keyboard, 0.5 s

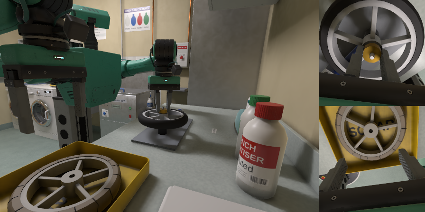R -189 89 274, 1 100 0, -38 0 -92, 89. L 17 138 559, 0 100 0, -97 0 -22, 29. Base. Camera 248, 1 22 97, 100 -2 0

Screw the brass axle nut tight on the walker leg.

L> s1 q17 z17
